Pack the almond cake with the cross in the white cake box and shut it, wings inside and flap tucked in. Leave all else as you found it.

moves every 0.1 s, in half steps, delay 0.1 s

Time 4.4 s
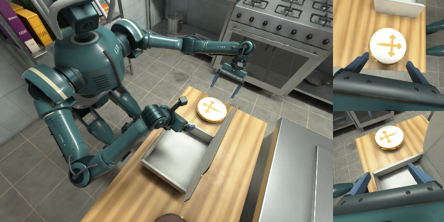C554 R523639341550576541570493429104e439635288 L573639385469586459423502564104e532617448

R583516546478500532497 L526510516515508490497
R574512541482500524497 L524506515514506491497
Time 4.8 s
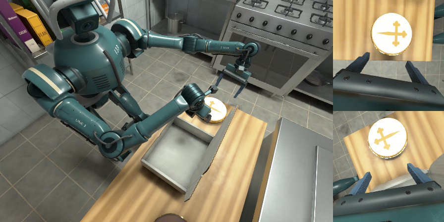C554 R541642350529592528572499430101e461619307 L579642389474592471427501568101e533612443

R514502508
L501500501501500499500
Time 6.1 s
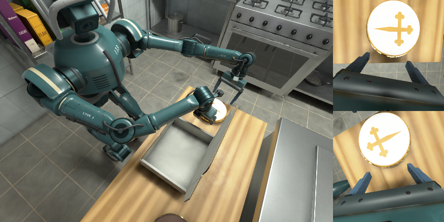C554 R548655354524594524571500430101e466620317 L578653387476594476429500570101e532618443

R512526511 L488526489
R510518510 L490518490
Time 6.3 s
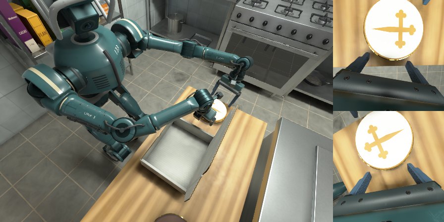C554 R549659355524594524571500430101e466621318 L577657386476594476429500570101e532620443

R509512508 L491512492
hold
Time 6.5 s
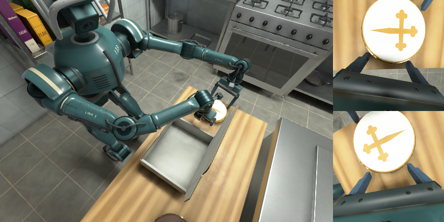C554 R550661356524594524571500430101e466621320 L576659384476594476429500570101e531621443

hold
hold
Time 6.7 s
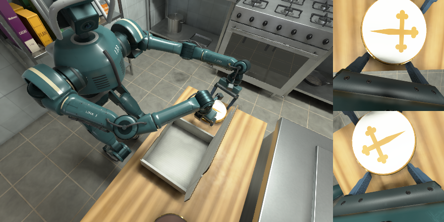C554 R550662357524594524571500430101e467621321 L575660384476594476428500570101e531622444

R500500503 L499500499
R502500504 L497500497
R503500506 L496500496
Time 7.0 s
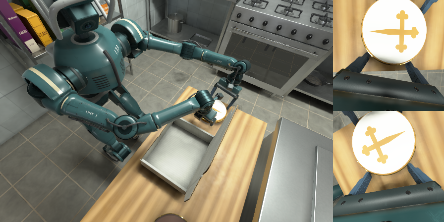C554 R550662357524594524571500429101e467621321 L575660384476594476428500570101e531622444

R504500507 L494500494
hold
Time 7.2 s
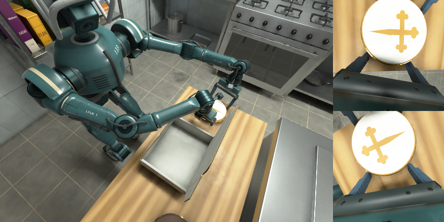C554 R551662357524594524571500429101e467621321 L575660384476594476428500570102e531622444

L496500493497502500500
hold
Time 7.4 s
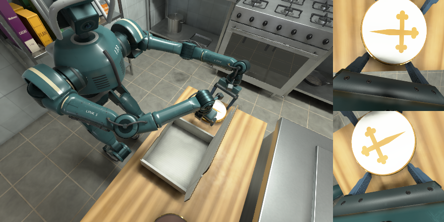C554 R551662357524594523571500430102e467621322 L575660384477594476428500570102e531622444

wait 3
R503484506 L497484494
R502466504501498499500 L494468494499500501500
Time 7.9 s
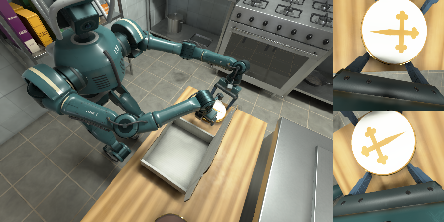C554 R551662357524594523571500430101e467621322 L575660384477594476429500570102e531622444

R491450497501496499500 L484452488499498501500
R483444486501496499500 L473444479499498501500
